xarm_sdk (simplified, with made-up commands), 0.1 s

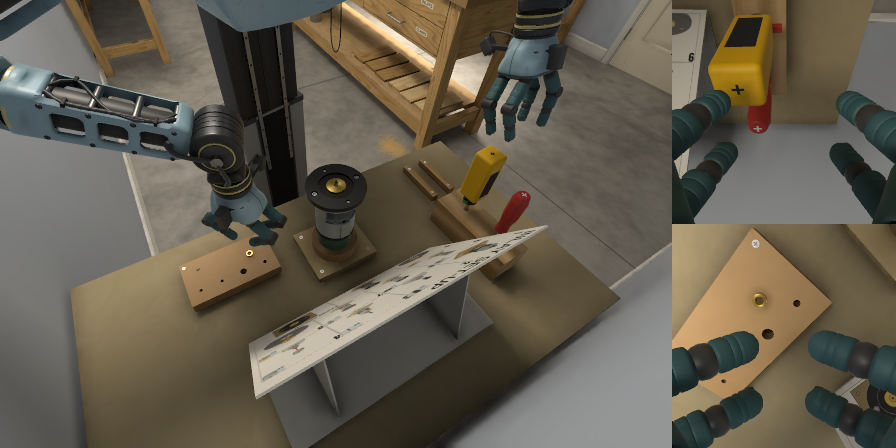R 273 -282 936, 0 1 -100, 87 49 0, 23, tips 19 -20 109, 19 20 109, -19 20 109, -19 -20 109. L 486 149 1095, 30 -6 -95, 21 98 0, 61, tips 18 38 131, 19 -39 131, -19 -38 131, -19 39 131. Base. Camera 631 -408 1442, -43 42 -80, 67 74 2
right.set_servo_cartesian([273.0, -282.5, 936.3, -179.9, -0.5, 119.4])
right.set_gripper_position(178)
right.move_thumb(18.6, -19.9, 109.0)
right.move_index(18.6, 19.7, 109.3)
right.move_middle(-18.6, 19.8, 109.1)
right.move_ring(-18.6, -20.0, 108.8)
left.set_servo_cartesian([486.4, 149.0, 1095.5, -180.0, 17.7, 168.2])
left.set_gripper_position(463)
left.move_thumb(18.5, 38.1, 130.9)
left.move_index(18.6, -38.9, 130.6)
left.move_middle(-18.6, -38.5, 130.9)
left.move_ring(-18.6, 38.6, 130.8)
base.move(0.0, 0.0, 0.0)

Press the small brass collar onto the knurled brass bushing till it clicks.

right.set_servo_cartesian([265.8, -290.3, 891.3, -180.0, 0.0, 147.4])
right.set_gripper_position(179)
right.move_thumb(18.6, -19.9, 108.9)
right.move_index(18.6, 19.6, 109.1)
right.move_middle(-18.6, 20.1, 108.9)
right.move_ring(-18.6, -20.1, 108.7)
left.set_servo_cartesian([486.3, 148.9, 1095.3, -180.0, 17.7, 168.2])
left.set_gripper_position(457)
left.move_thumb(18.2, 37.7, 131.2)
left.move_index(18.6, -39.3, 130.7)
left.move_middle(-18.6, -38.8, 131.1)
left.move_ring(-18.6, 38.4, 130.9)
